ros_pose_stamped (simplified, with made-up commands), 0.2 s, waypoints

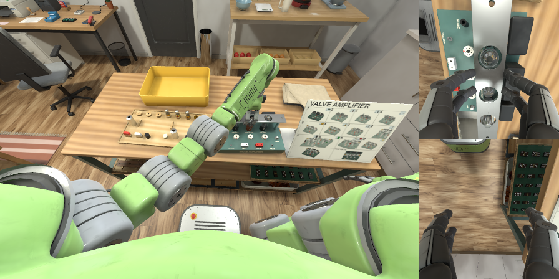R 218 -594 868, 0 0 -100, 100 3 0, 126, tips 18 -74 147, 18 74 147, -18 74 147, -18 -74 147. L 560 -168 924, -1 0 -100, 100 4 -1, 46, tips 18 31 146, 18 -31 146, -18 -31 146, -18 31 146. Base. Camera 101 0 1462, 52 2 -86, 4 -100 0
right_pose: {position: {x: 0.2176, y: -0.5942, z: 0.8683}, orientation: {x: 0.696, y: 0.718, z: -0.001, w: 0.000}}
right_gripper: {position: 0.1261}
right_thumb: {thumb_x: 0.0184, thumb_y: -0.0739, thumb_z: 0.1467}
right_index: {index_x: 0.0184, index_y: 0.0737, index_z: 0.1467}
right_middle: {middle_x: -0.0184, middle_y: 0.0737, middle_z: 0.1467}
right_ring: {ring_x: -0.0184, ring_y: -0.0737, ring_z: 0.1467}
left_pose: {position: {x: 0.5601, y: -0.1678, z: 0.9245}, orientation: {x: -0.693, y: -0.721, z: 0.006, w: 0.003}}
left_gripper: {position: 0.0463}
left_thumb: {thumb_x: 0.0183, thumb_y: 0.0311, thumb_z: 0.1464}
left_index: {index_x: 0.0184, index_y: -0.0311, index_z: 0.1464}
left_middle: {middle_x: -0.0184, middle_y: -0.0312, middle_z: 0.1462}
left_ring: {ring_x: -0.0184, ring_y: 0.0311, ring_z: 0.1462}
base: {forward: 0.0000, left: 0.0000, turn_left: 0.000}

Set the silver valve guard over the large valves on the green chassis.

right_pose: {position: {x: 0.2179, y: -0.5947, z: 0.8679}, orientation: {x: 0.696, y: 0.718, z: -0.001, w: 0.000}}
right_index: {index_x: 0.0184, index_y: 0.0736, index_z: 0.1467}
right_middle: {middle_x: -0.0184, middle_y: 0.0736, middle_z: 0.1467}
right_ring: {ring_x: -0.0184, ring_y: -0.0736, ring_z: 0.1467}
left_pose: {position: {x: 0.5599, y: -0.1674, z: 0.9221}, orientation: {x: -0.693, y: -0.721, z: 0.001, w: 0.000}}
left_gripper: {position: 0.0313}
left_thumb: {thumb_x: 0.0183, thumb_y: 0.0153, thumb_z: 0.1426}
left_index: {index_x: 0.0184, index_y: -0.0078, index_z: 0.1399}
left_middle: {middle_x: -0.0184, middle_y: -0.0079, middle_z: 0.1397}
left_ring: {ring_x: -0.0184, ring_y: 0.0083, ring_z: 0.1396}
base: {forward: 0.0001, left: -0.0007, turn_left: 0.000}
